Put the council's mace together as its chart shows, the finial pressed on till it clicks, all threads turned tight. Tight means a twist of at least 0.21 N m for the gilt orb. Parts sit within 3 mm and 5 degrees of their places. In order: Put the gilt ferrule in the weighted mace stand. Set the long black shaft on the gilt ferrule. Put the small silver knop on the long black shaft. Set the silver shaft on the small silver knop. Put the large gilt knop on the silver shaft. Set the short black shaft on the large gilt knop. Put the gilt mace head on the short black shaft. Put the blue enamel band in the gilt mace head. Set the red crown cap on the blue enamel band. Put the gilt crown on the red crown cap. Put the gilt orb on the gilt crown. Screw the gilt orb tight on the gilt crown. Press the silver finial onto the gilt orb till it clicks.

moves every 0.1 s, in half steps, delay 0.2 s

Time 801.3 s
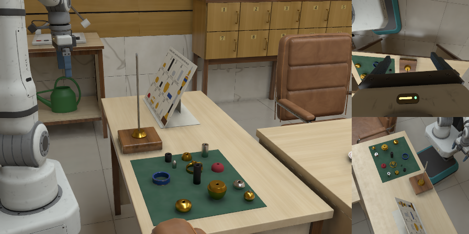C522 R402587565500600500454500589110e401505474

hold
R509504496500504502500
R523512491497510505494
R541520482496516509500
R557530476495522511494
R574538471495530515500
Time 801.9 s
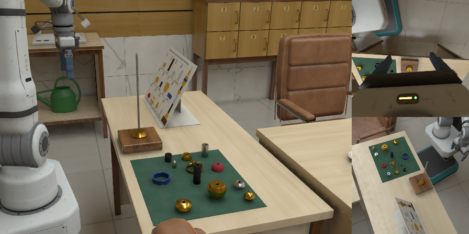C522 R405588564497600499459500591104e402505474

R589546467494536519493
R600552467495540521500
R603552468497542522494
R605552472497542522500
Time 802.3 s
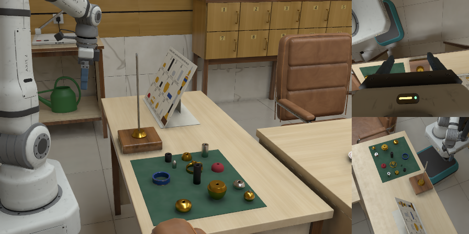C522 R422597558484599497480500598091e404505476

R606554476499540522494
R605554478501540523500
R607552481503542523494
R607552487505542522500
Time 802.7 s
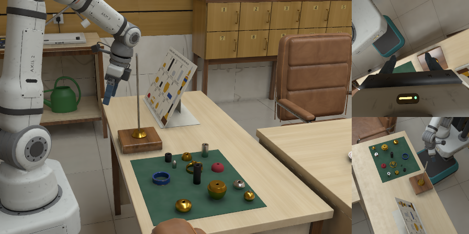C522 R444608552467594504510500599079e413507483

R608554491507542522493
R608554495510542521500
R609552500512542519494
R611552506512542519500
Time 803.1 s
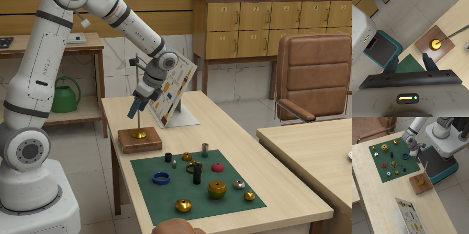C522 R467619549455587520540500592066e431513490

R612552513514542520496
R605550517515538516500
R592542518513534513500
R572532518510528508500
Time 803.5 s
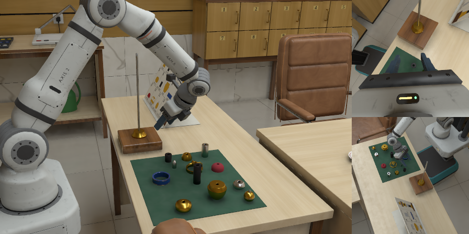C522 R490630551452577542566500575056e452523493

R550522515507520506500
R525510510503510503500
R509504504502504500497
hold
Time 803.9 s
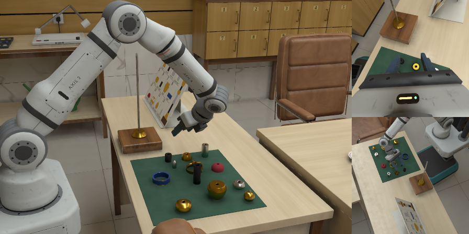C522 R504636554456571555578501563056e465533493

hold
hold
hold
R502510500
R506524499
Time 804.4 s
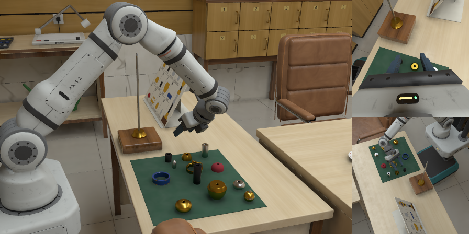C522 R504637554456571555578500562053e466534493

R512548501
R516568500
R516580502
R512578501
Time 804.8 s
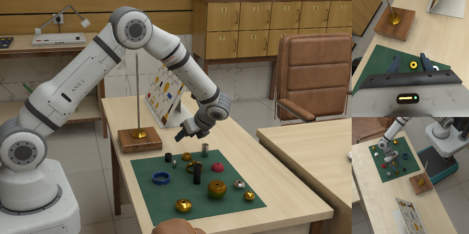C522 R506644554456571555578500562053e469537494

R504560499
R500540498500500498475
R500522500
hold
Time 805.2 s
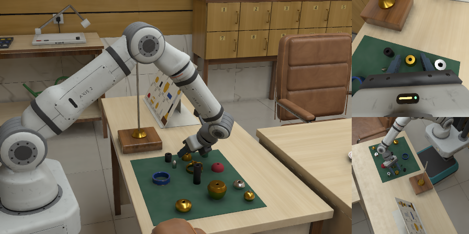C522 R508658554456571555578500562053e476547497

hold
hold
hold
hold
R498484502
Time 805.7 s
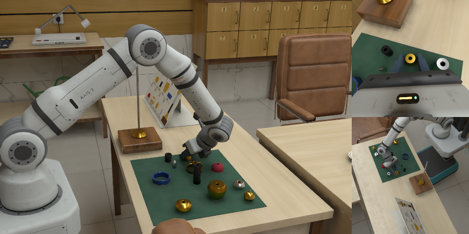C522 R508660554456571555578500562037e477548497

R493464503
R484432507
R473406512
R461386520
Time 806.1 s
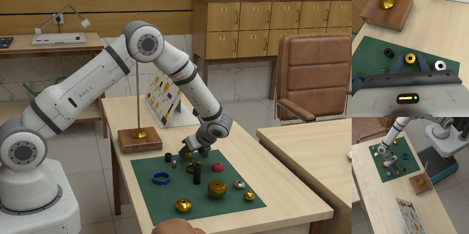C522 R507656555456571555578500562037e476546497

R454376525
R449374528
R447376527500502502500
R444376529
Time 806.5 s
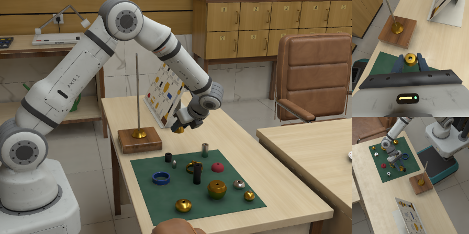C522 R499632559457571555578500562037e463532495

R443378528
R442378530502500500500
R444378531
R442378530
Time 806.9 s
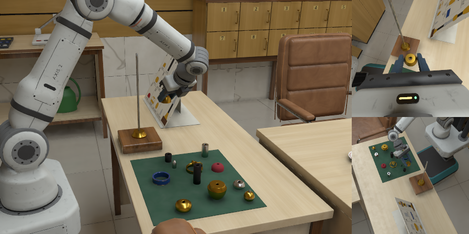C522 R487606565457571556579500561037e445519491

R442380530500502500500
R446388529
R454400525
R467428519
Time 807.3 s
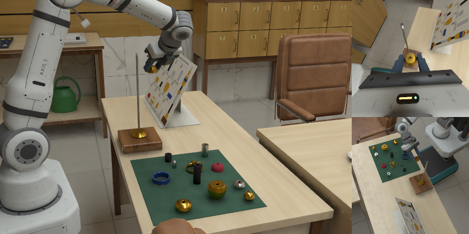C522 R475581572458571556580500560037e430511486

R479454512
R490478506
hold
hold
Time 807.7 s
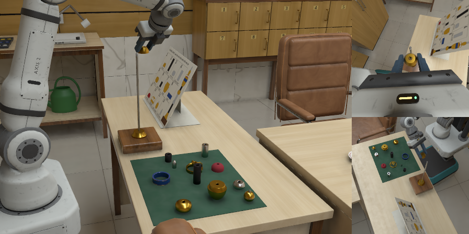C522 R469567575458571556580500560037e423509483

hold
R494502507
R485504519
R474506535
R470508544
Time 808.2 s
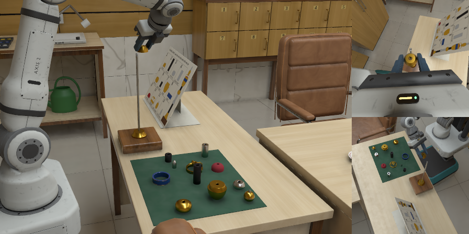C522 R468567576457571556580500560037e423509483

R476514536
R487520520
R494520507
R498518502
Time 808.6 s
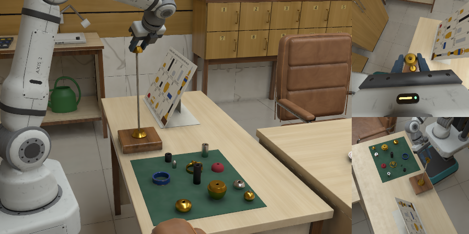C522 R463570584458571556580500560037e422509486

R500518500
R500514498
R500508500
hold
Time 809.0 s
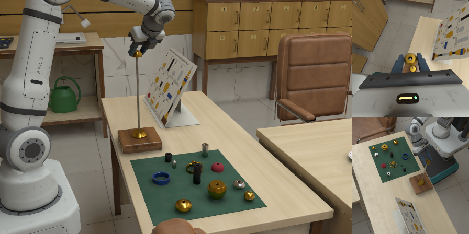C522 R462574584457571556580500560037e423510487

hold
hold
R500510498
R500526498
R500554500
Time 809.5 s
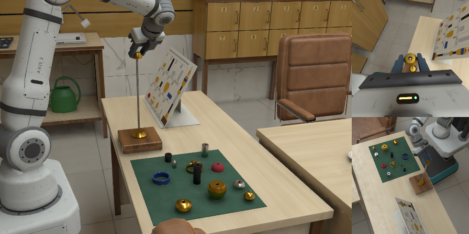C522 R462575584458571556580500560037e423510487

R500576502
R500594502
R500604500
R500610500
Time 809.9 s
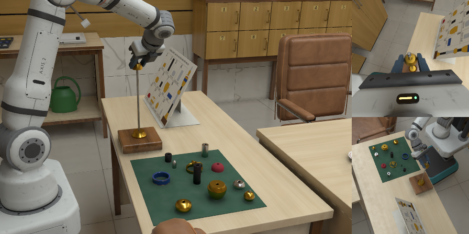C522 R462587584457571556580500560037e425511489

R500610500
R500608500500500500500
R500608500
R500608500
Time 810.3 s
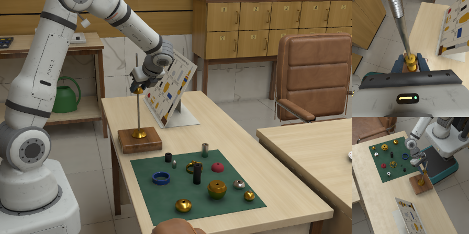C522 R462610584457571556580500560037e432515496

R500606500
R502600500
R502590500
R500568500
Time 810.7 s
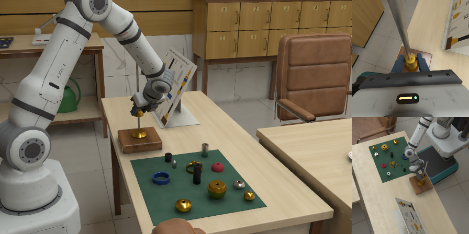C522 R462633584457571556580500560036e441522505

R500546500500500500516
R500522500
R500510500
hold
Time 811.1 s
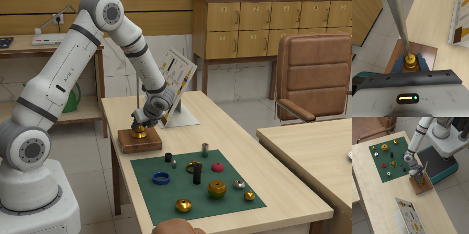C522 R462646584457571556580500560036e448529511

R500500500
hold
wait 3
R508494490
R518488475500502500500
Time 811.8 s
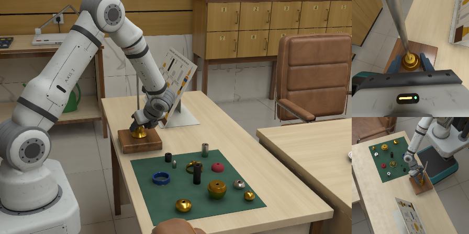C522 R462647584457571556580500560052e448530512

R536482451500506500500
R550480431500510500497
R563480418500516500500
R567482412500520500500
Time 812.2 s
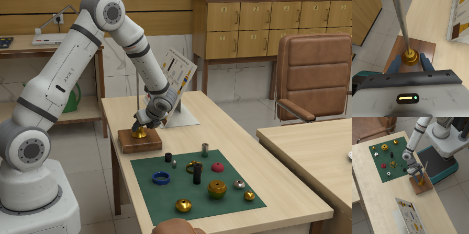C522 R466645579459571557581500559052e449528508

R567486410500524500500
R569490411500526500500
R569492411500530500500
R569494411498532500496
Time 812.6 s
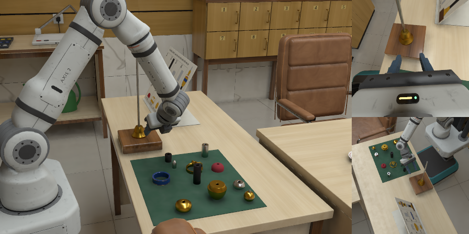C522 R480641561467570563588500547049e452524496

R569496411498534500500
R571498411500534500500
R571498409500536500500
R571498409498536500496
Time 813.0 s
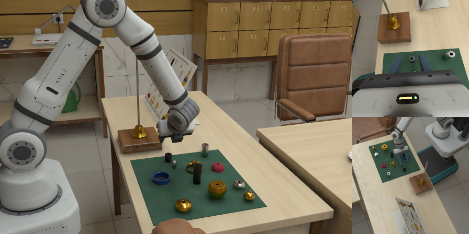C522 R494640542482571568597500526045e454522484

R569500413498536500500
R563502420500534500500
R546502439500526500500
R529500461500516500500
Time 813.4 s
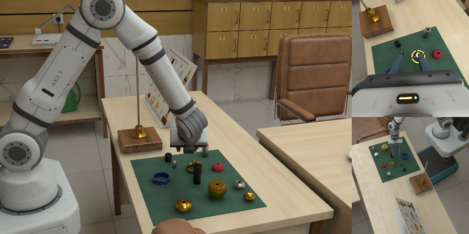C522 R509639524500571571600500500041e456522474

R514498483498508500500
hold
hold
hold
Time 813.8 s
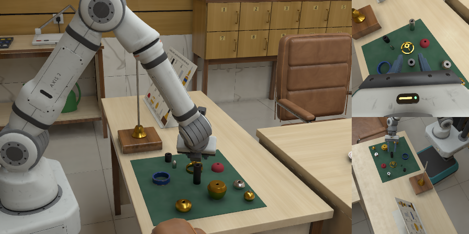C522 R516640514509571570599501486041e457522469

R500510500
R498520500
R498538500
R498550500
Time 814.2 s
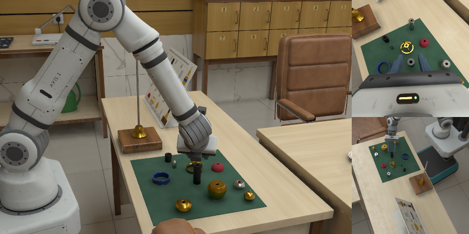C522 R516640514510571570599500486041e457522469

R500558500
R500558500
R500546500
R500532500500500498474
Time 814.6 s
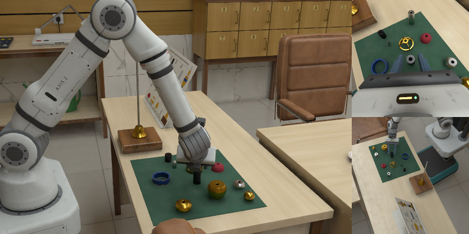C522 R516650514509571570599500486041e464527470

R500518500
hold
hold
hold
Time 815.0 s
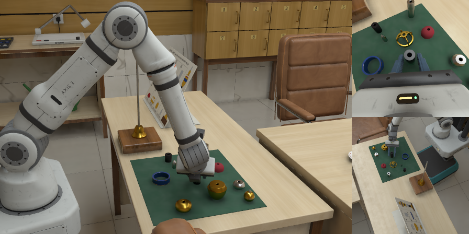C522 R516657514510571570599500486032e470532470

hold
R500500500
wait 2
R498484500
R495464503
R488434516500494500500
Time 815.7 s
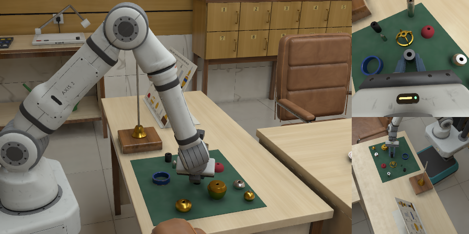C522 R516658514510571570599500486024e470532470

R477410530500490502500
R465392546500484502500
R454388557500480500500
R448390566502478500500
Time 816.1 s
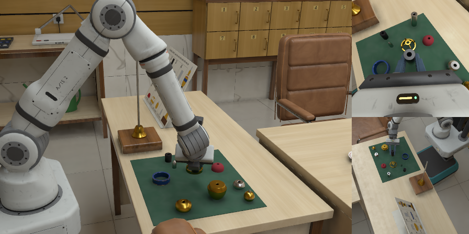C522 R514645517507571570599500490024e460524471

R444392569502476500500
R443394571500476500500
R443396573500474500500
R442398575502474500500
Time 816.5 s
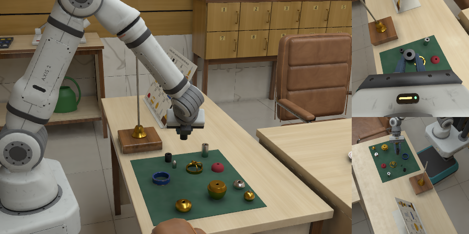C522 R504622530497571571600500505024e442514474

R442400575502474502500
R442402577500474502500
R439404579500474500500
R439404579502474500500
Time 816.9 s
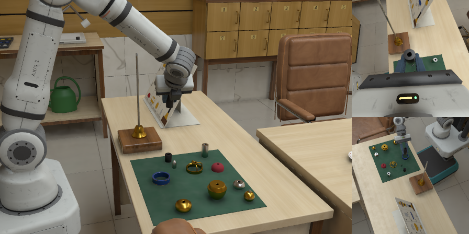C522 R491601546484571569597500523024e428509476

R437404580502474500500
R439408583502472500500
R437414582502472500500
R439428581502474500500
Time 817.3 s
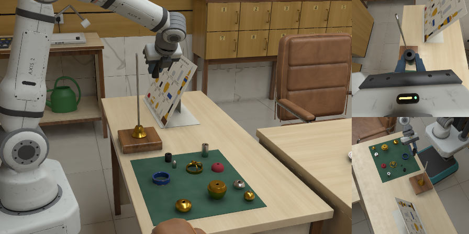C522 R479580563471571564591500541024e421508478

R442444575502478500500
R456474558502484502500
R474500535500492502500
R491508514
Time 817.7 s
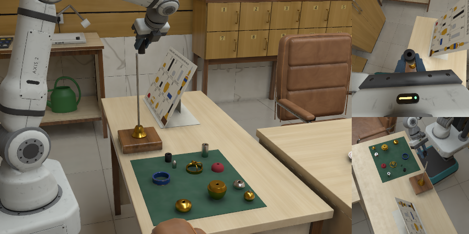C522 R466565580460571558582500557024e421508483

R497504503
hold
hold
R500508500
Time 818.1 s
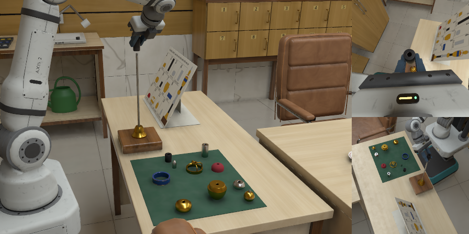C522 R462565584457571556580500560024e422509486

R500516500
R500524500
R500528500
R500540500
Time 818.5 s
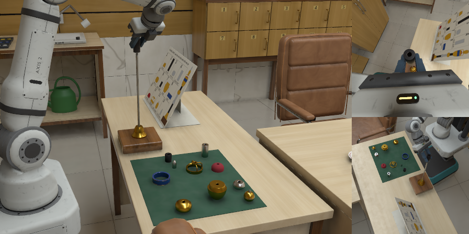C522 R462567584457571556580500560024e422509486

R500556500
R500580498
R500598498
R500610500
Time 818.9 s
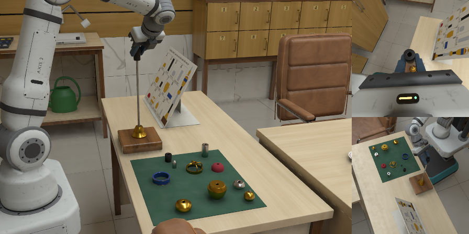C522 R462576584457571556580500560024e424510487

R500612500
R500614500
R500614500
R500612500
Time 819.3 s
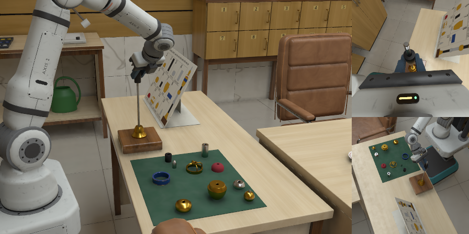C522 R462598584457571556580500560024e429513493

R500612500
R500606500
R500596500
R500572498502500500500
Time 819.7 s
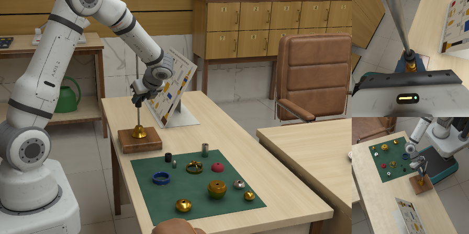C522 R462622584457571556580500560024e437519501

R500550500502500500515
R500526500
R500510500
hold
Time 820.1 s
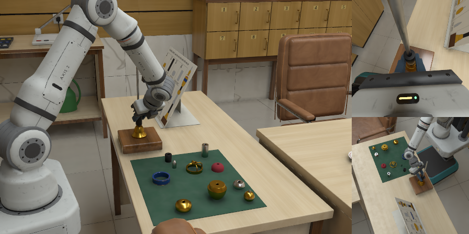C522 R462638584457570557580500560024e444525508

hold
hold
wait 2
R509494488
R522490474
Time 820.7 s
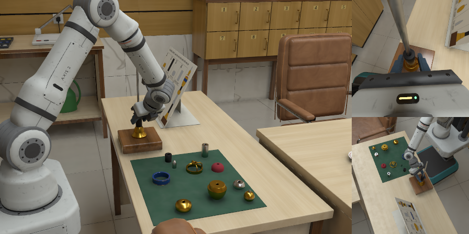C522 R462639584457570557580500560039e445526509

R544488450500498500500
R565488430500498500503
R584494416
R594500410498498500505
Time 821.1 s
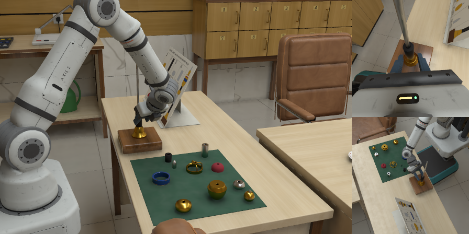C522 R467637579457570557580500560039e447525505

R600510408498496500500
R600514408
R602518410500496500500
R602518412500496500504
